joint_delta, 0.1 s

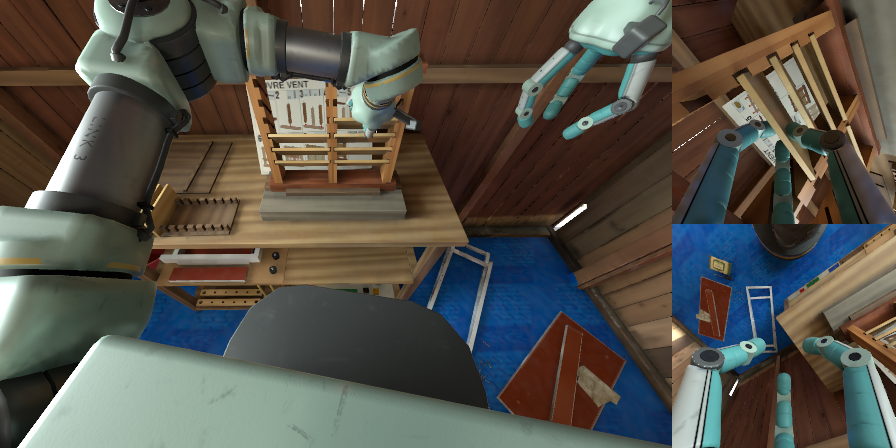R joints 131 40 -107 86 -106 129 143, 486 -260 385, 0 -1 -100, 82 58 -1, 49, tips 0 -33 147, 28 16 147, -28 16 147. L joints 111 12 -102 95 -148 100 -115, 636 24 283, 71 12 -69, -68 -12 -72, 14, tips 0 11 147, 14 -10 147, -14 -10 147. Torso joints 294. Base. Camera 100 11 561, 60 10 -80, 16 -99 0

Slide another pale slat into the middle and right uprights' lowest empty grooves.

R500500500500500500500499t500499500i500499500m500499500 L513500503514507512502505t500503500i503499500m497499500 B500500500
